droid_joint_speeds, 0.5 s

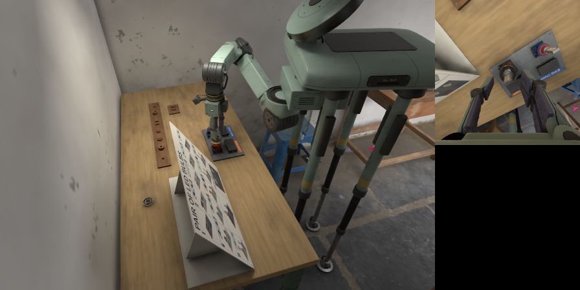R joints 66 113 -55 133 -49 97 94, 490 57 1001, 0 0 -100, -29 -96 0, 53. Torso joints 600. Base. Camera 456 909 1657, 3 -76 -65, -100 -1 -3

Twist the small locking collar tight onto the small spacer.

[-0.47, -0.05, -0.24, -0.53, -0.28, 0.20, -0.79, 0.59, -0.001, 0.000, 0.000, 0.000]
